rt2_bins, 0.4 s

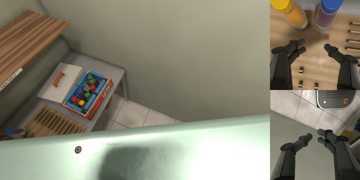R 183 -237 837, 15 0 -99, -1 100 0, 12, tips 0 -15 146, 12 14 147, -12 14 147. L 214 702 878, 11 35 -93, 89 -44 -6, 45, tips 0 32 145, 12 -31 146, -12 -30 146. Base. Camera 112 -4 1668, 44 -4 -90, -10 -100 0

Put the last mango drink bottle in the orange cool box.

0 128 128 128 128 128 128 231 128 128 128 128 128 128 128 128 128 108 184 145 135 122 120 164 128 128 128 128 128 128 128 128 128 128 128 128
